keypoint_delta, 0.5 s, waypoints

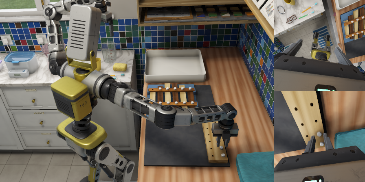R 353 1059 949, 0 100 0, 100 0 -6, 28. L -228 705 1515, 0 100 0, 79 0 -62, 110. Base. Camera 1132, -3 60 80, 100 6 0

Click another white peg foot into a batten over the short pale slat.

R500521502501500499501500498 L501500500 B500500500
